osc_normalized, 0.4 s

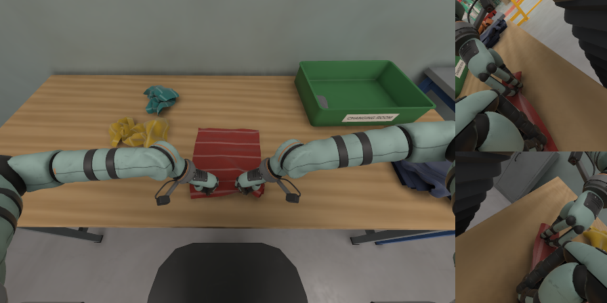R 336 -58 17, -5 0 -100, 7 100 0, 0, tips 12 36 103, 17 40 105, 4 44 104. L 335 59 17, -5 0 -100, -11 99 1, 0, tips 10 -35 102, 17 -36 103, 3 -38 104. Base. Head 0 48. Camera 147 0 534, 55 0 -84, 0 -100 0

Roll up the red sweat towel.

[0.017, -0.002, 0.052, -0.001, 0.092, -0.013, 1.00, 0.000, 0.000, 0.000, 0.000, 0.000, 0.000, 0.000, 0.000, 0.000, 0.016, 0.002, 0.050, -0.008, 0.093, -0.003, 1.00, 0.002, -0.007, -0.001, 0.007, -0.024, 0.016, 0.002, -0.006, 0.001, 0.000, 0.000, 0.000, 0.000, 0.000]
